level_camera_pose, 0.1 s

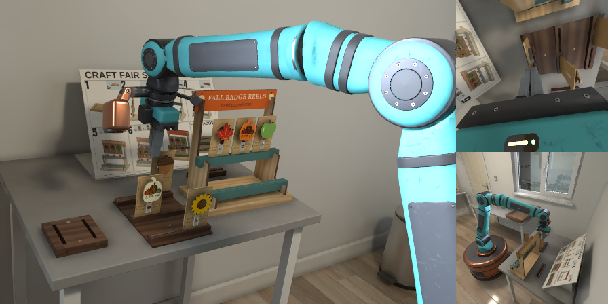R -127 381 1015, -4 100 6, 57 7 -82, 1. Camera 518, 4 33 94, 99 -13 0
R468595504496600506557507418001

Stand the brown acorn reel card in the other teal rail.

R476587497496600506557507418000
